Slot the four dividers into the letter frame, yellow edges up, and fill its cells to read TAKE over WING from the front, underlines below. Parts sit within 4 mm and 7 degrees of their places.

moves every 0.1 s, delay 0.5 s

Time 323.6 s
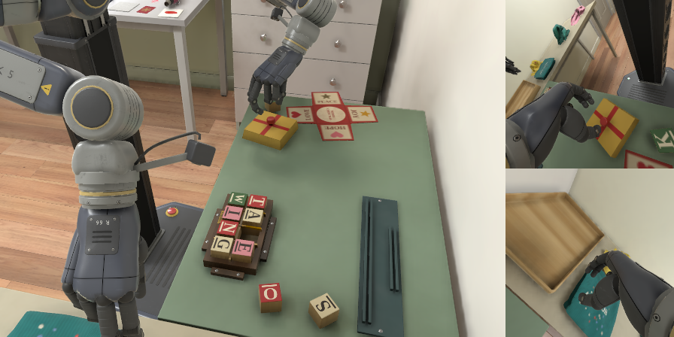C541 R463617318500600500501500400042t515518625i523576626m506575625r490540566l479539559e388545362 L508637468500600499582501557045t515483624i524424625m506423625r490460566l479461559e516598552

L502513520501506501500
L501512509501504500500
L500507503
hold
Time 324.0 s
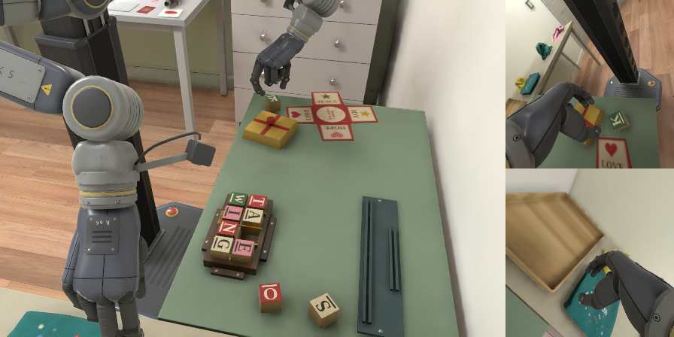C541 R463617318500600500501500400042t515518625i523576626m506575625r490540566l479539559e388545362 L511638489500600499592500539045t515483624i524424625m506423625r490460566l479461559e510595565

hold
R499499501
hold
hold
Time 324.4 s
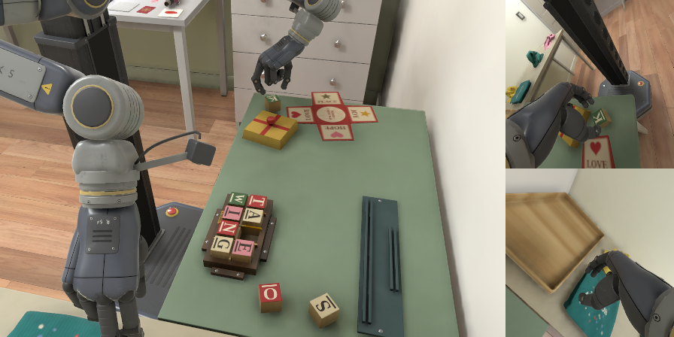C541 R463617318500600500501500400042t515518625i523576626m506575625r490540566l479539559e388545362 L512644496500600499595501531045t515483624i524424625m506423625r490460566l479461559e506596569

L500500500
L500501500
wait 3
L499508500500499500500
L499515499500498500500
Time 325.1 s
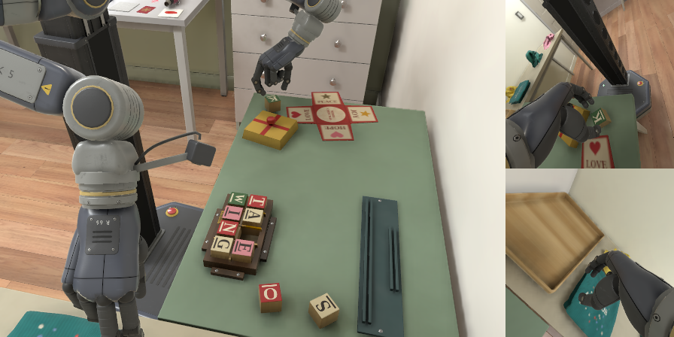C541 R463617318500600500501500400042t515518625i523576626m506575625r490540566l479539559e388545362 L512644496500600500595500531045t515483624i524424625m506423625r490460566l479461559e506596569

L499516500
L499513501
L499507501
hold
hold
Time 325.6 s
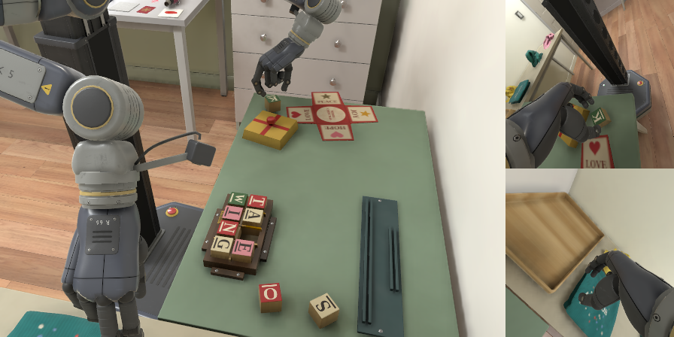C541 R463617318500600500501500400042t515518625i523576626m506575625r490540566l479539559e388545362 L512646496500600500595501532045t515483624i524424625m506423625r490460566l479461559e505597569

Lt500496500i500505500m500504500
Lt500495500
Lt500495500i500505500m500504500
Lt500495500i500506500m500504500
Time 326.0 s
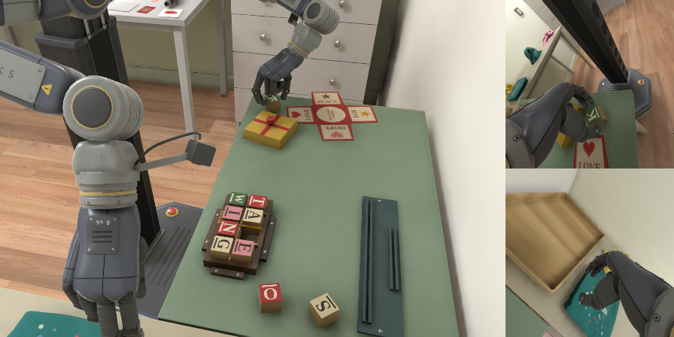C541 R463617318500600500501500400042t515518625i523576626m506575625r490540566l479539559e388545362 L512651496500600500594500533045t515483624i524424625m506423625r490460566l479461559e504599568

Lt500496500i500505500m500504500
Lt500496500i500506500m500504500
Lt500501500i499500500m500504501
Lt500498499i499502499m500499500
L500500501t501493499i499504499m500501500r500500499l500499499
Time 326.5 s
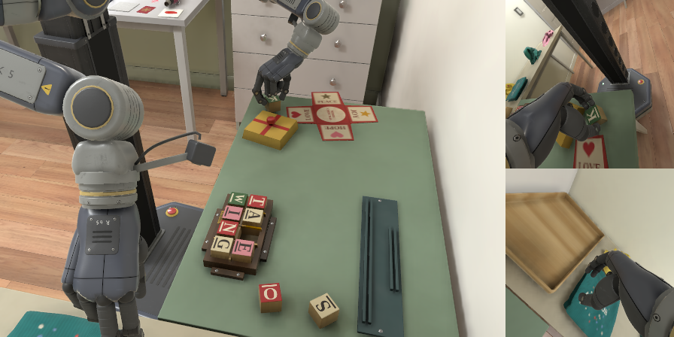C541 R463617318500600500501500400042t515518625i523576626m506575625r490540566l479539559e388545362 L512651496500600500594500533036t515479624i524429625m506427625r490460566l479461559e504599568

Lt501491499m500501499r500500497l500500498
L500499501t501492499l500500497
L499493501i500505499m500502499r500500497l500500497
L499486500r500500497
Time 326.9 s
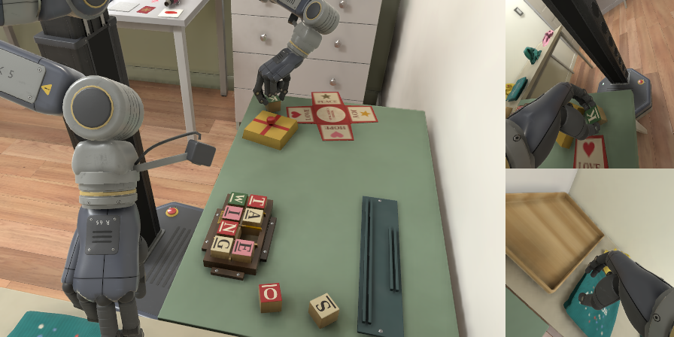C541 R463617318500600500501500400042t515518625i523576626m506575625r490540566l479539559e388545362 L512651496500600500594500533032t515478625i524432626m506431625r490460566l479461559e504599568

L499476499500498500500r500500497l500499498e506490503
L499467496500496500500
L498465483499493501500
L496469469499490501500r499499499l500499499
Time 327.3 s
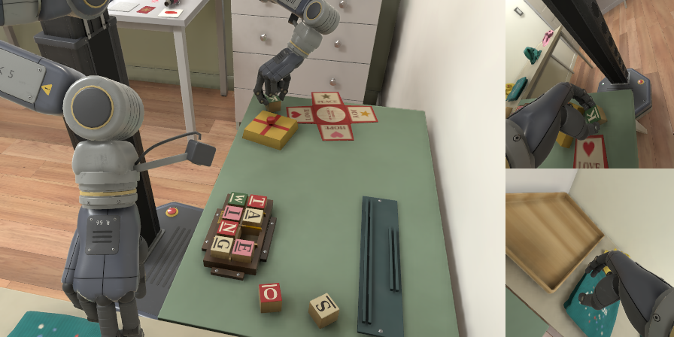C541 R463617318500600500501500400042t515518625i523576626m506575625r490540566l479539559e388545362 L512651496500600500594500533031t515477625i524432626m506431625r490460564l479461557e504599568

L495480458500488501500e520499478
L494491452500488501500e520501473
L494498450499488501500e517504470
L493500450498488501500e514505468
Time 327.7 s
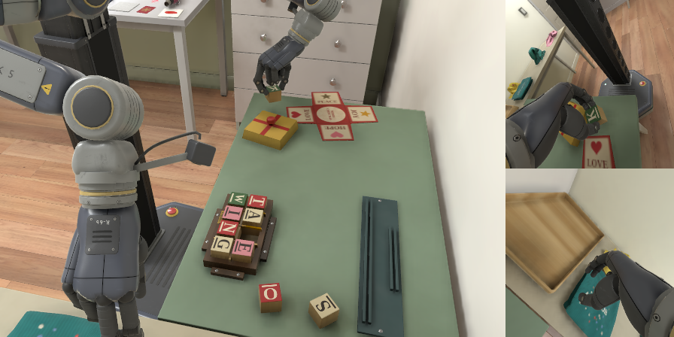C541 R463617318500600500501500400042t515518625i523576626m506575625r490540566l479539559e388545362 L512639494500600500593500537031t515477625i524432626m506431625r491460560l479460554e508595568

L493500450498488501500e513504467
L494500450499487500500e512502466
L494501450499487500500e510501465
L494501449498488500500e509500465
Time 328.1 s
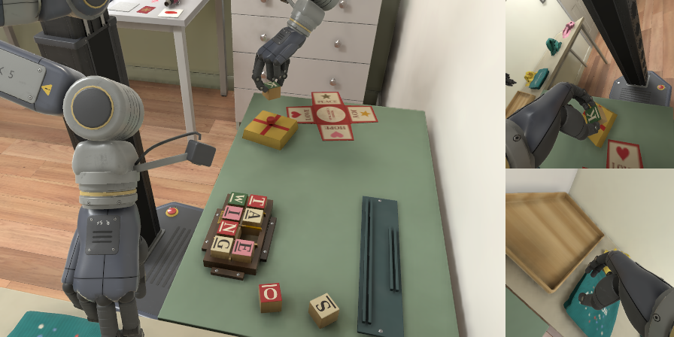C541 R463617318500600500501500400042t515518625i523576626m506575625r490540566l479539559e388545362 L510631477498600499586502551031t515477625i524432626m506431625r490459560l478459554e515594560

L495501449498488500500e507500464
L495500450498488500500e506498463
L495500450498487500500e504497463
L495501450498487500500e502496462
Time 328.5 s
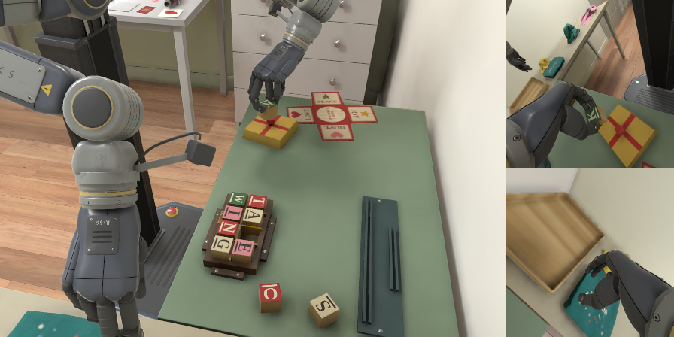C541 R463617318500600500501500400042t515518625i523576626m506575625r490540566l479539559e388545362 L506631455497600498575504566031t515477625i524432626m506431625r490459560l478459554e521596545

L494501450498488500500e500494461
L495500450498488500500e498493460
L495500450498488500500e495493460
L495500450498487500500e492492459
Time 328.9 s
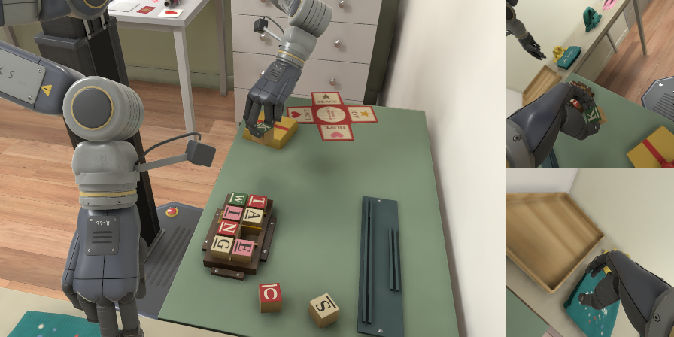C541 R463617318500600500501500400042t515518625i523576626m506575625r490540566l479539559e388545362 L503631429496600496560506580031t515477625i524432626m506431625r490459560l478459554e524594524

L495502450498487499500e489491459
L495505452498488499500e486491460
L496511461498489499500
L498517471498491499500
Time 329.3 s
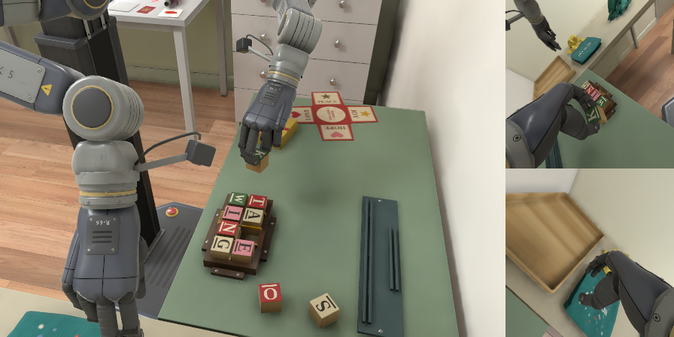C541 R463617318500600500501500400042t515518625i523576626m506575625r490540566l479539559e388545362 L500631406495600493544508589031t515477625i524432626m506431625r490459560l478459554e523591506

L500519485
L501516496499498499500
L501510501
hold
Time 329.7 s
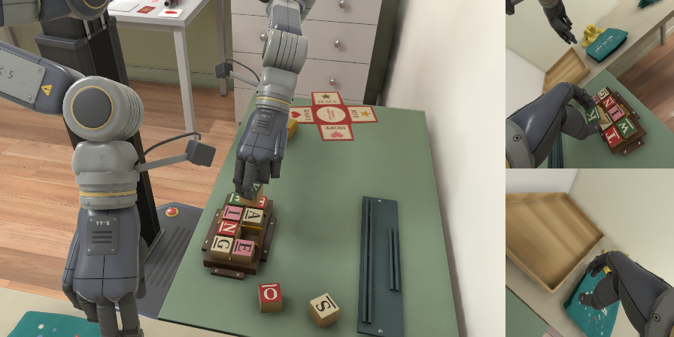C541 R463617318500600500501500400042t515518625i523576626m506575625r490540566l479539559e388545362 L497633384496600491527510596031t515477625i524432626m506431625r490459560l478459554e517588489

hold
hold
hold
hold
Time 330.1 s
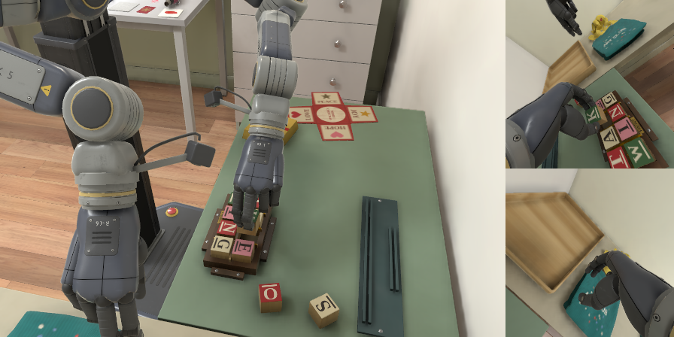C541 R463617318500600500501500400042t515518625i523576626m506575625r490540566l479539559e388545362 L497639378497599490521511597031t515477625i524432626m506431625r490459560l478459554e514589486

L500499502
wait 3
L499505503497498502500
L500510504494497504500
L500509504495498503500
L500504503
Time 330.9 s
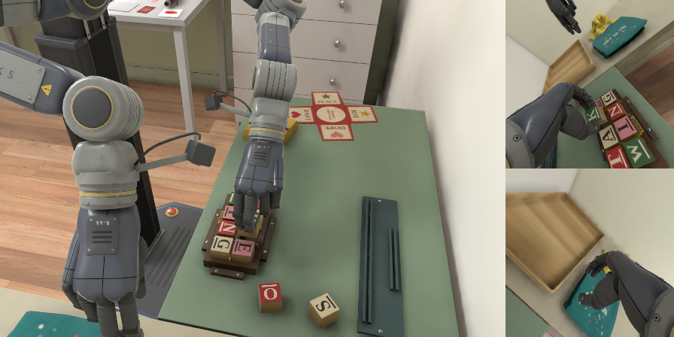C541 R463617318500600500501500400042t515518625i523576626m506575625r490540566l479539559e388545362 L497640378498599489521511597031t515477625i524432626m506431625r490459560l478459554e514590486

L499502503
L498501504
L497502503502500499500
L497503501504500499500
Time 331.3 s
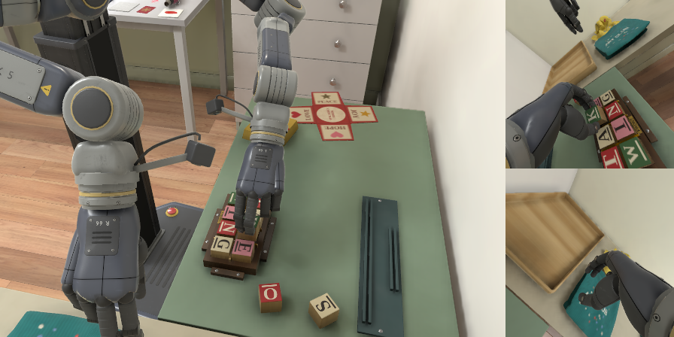C541 R463617318500600500501500400042t515518625i523576626m506575625r490540566l479539559e388545362 L497644379494599484518517597031t515477625i524432626m506431625r490459560l478459554e513594490

L498503499505500499500
L498504498506500499500
L499503497507500498500
L499503498506500498500t501495499i499504499r500499499
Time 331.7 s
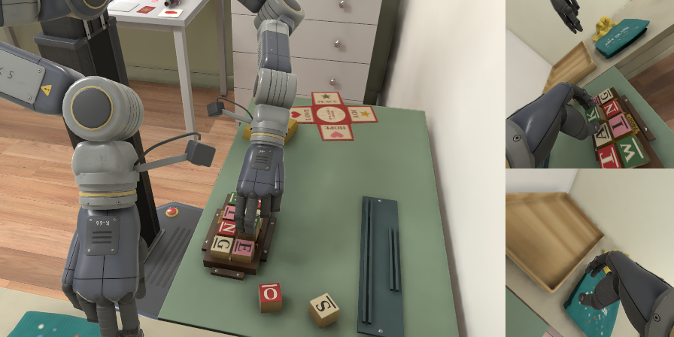C541 R463617318500600500501500400042t515518625i523576626m506575625r490540566l479539559e388545362 L496645380495599485518516597031t515477625i524432626m506431625r490459560l478459554e513595490

L500502499503500499500t500498500i500501500m500501500r500499500
L500502501501500500500t500501500i500499500m500499500r500501500
Lt500502500i500498500m500498500r500501500
Lt500503500i500496500m500496500
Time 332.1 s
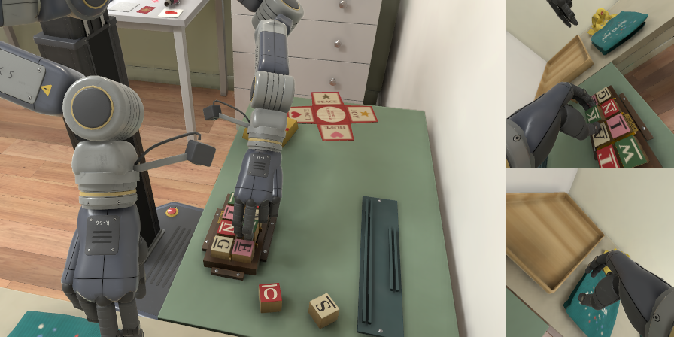C541 R463617318500600500501500400042t515518625i523576626m506575625r490540566l479539559e388545362 L496646379497600494518507598030t515477625i524432626m506431625r490459560l478459554e512591484

Lt500504500i500495500m500495500
Lt500505500i500494500r500500502l500500502
Li500497500r500500504l500500503
Ll501502505
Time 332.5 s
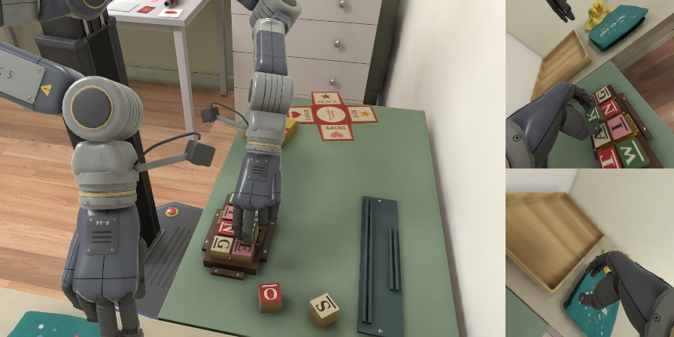C541 R463617318500600500501500400042t515518625i523576626m506575625r490540566l479539559e388545362 L496647378497600497518504598034t515479625i524431626m506430625r490460560l478459554e511590482

Lr500499503l501502503
Lt500503500r500500502l501501503
Lr500500502
hold
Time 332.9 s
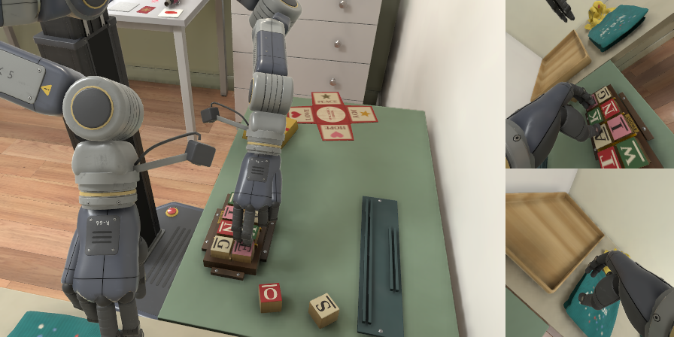C541 R463617318500600500501500400042t515518625i523576626m506575625r490540566l479539559e388545362 L496647378497600497518504598042t515481624i524424626m507425625r490460561l478459555e511590482

Lr500500501
Lt500501500
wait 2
Lt499500500
hold
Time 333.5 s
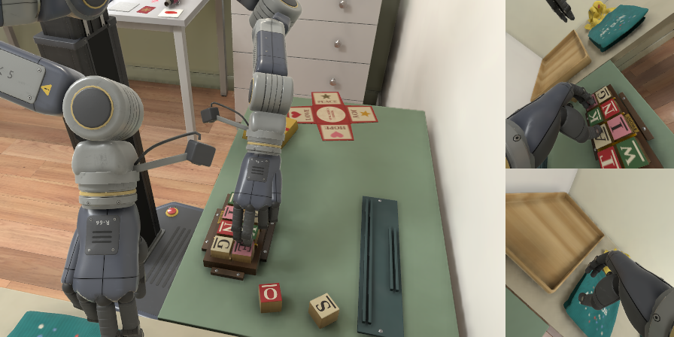C541 R463617318500600500501500400042t515518625i523576626m506575625r490540566l479539559e388545362 L496647378497600497518504598044t515484624i524425626m507425625r490460565l479461560e511590482

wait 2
L500495502t500505500i499495499m500494500
L500488502t500515500i499486499m500486500e504493500
L500478501500497500500t500518500i500482500m500482500e507488500
L499469502500493500500t500513500e509485499
L500460504501489499500t500505500i500494500
L501456508501486499500
L505460519501484499500
L509468531501484500500
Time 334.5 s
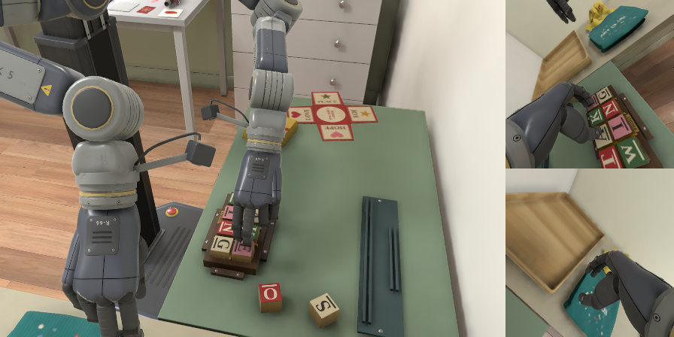C541 R463617318500600500501500400042t515518625i523576626m506575625r490540566l479539559e388545362 L496643378497600497517503598062t515492624i523415625m507415625r490460566l479461560e513587483

L512481540501484500500e518495527
L513492543502485500500e516500531
L512498540502487500500e512503529
L510500534501489500500
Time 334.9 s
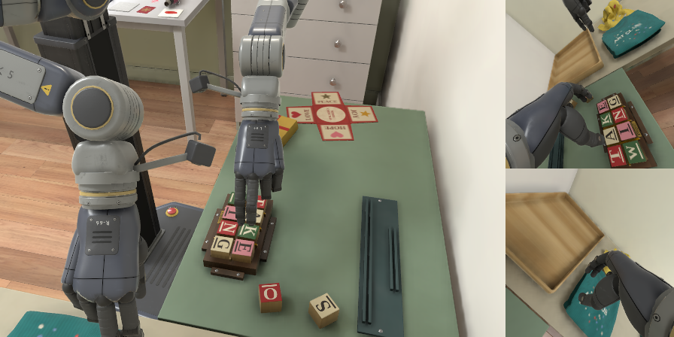C541 R463617318500600500501500400042t515518625i523576626m506575625r490540566l479539559e388545362 L497626380499600497500503600080t515501624i524406626m507406625r490460566l479461560e518580485

L506501525501492500500
L504500516501496500500
L502500508
L500500503501500500500
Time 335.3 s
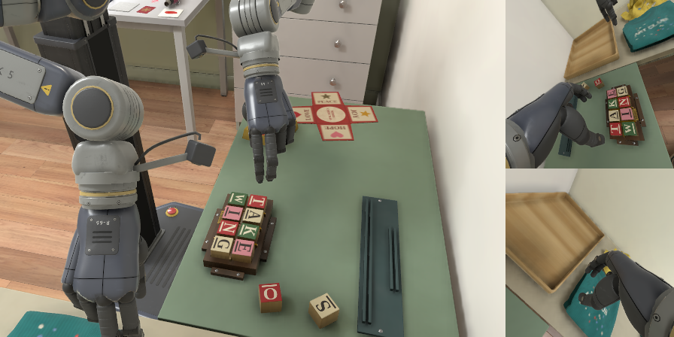C541 R463617318500600500501500400042t515518625i523576626m506575625r490540566l479539559e388545362 L503619397500600499476501597080t515501624i524406626m507406625r490460566l479461560e526580498

hold
L499499501
hold
hold
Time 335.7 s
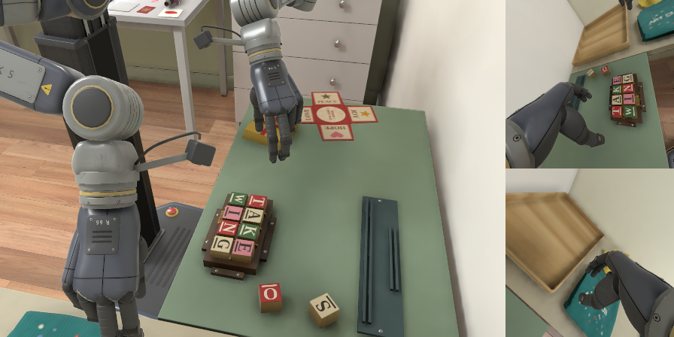C541 R463617318500600500501500400042t515518625i523576626m506575625r490540566l479539559e388545362 L506619406500600499467501594080t515501624i524406626m507406625r490460566l479461560e527581503

hold
hold
hold
hold
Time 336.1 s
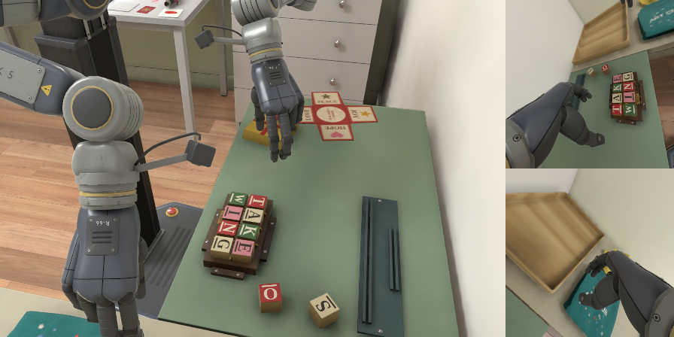C541 R463617318500600500501500400042t515518625i523576626m506575625r490540566l479539559e388545362 L506619406500600500467500594080t515501624i524406626m507406625r490460566l479461560e527581504

hold
hold
hold
hold
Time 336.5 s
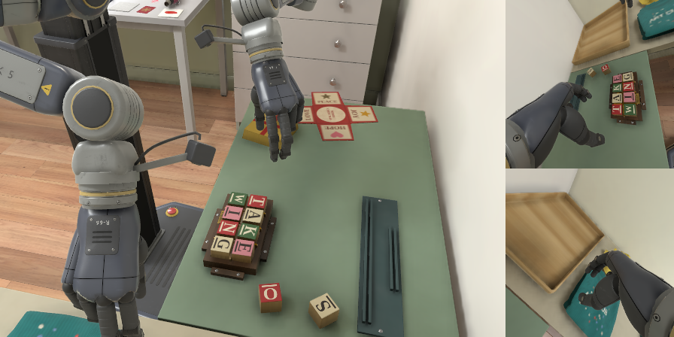C541 R463617318500600500501500400042t515518625i523576626m506575625r490540566l479539559e388545362 L506619407500600500467500594080t515501624i524406626m507406625r490460566l479461560e527581504

hold
hold
hold
hold
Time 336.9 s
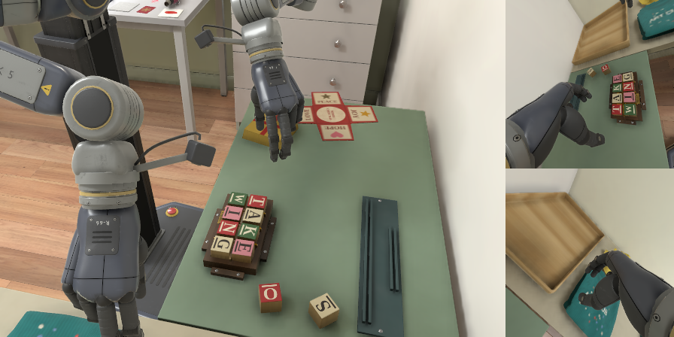C541 R463617318500600500501500400042t515518625i523576626m506575625r490540566l479539559e388545362 L506619406500600500467500594080t515501624i524406626m507406625r490460566l479461560e527581504

done
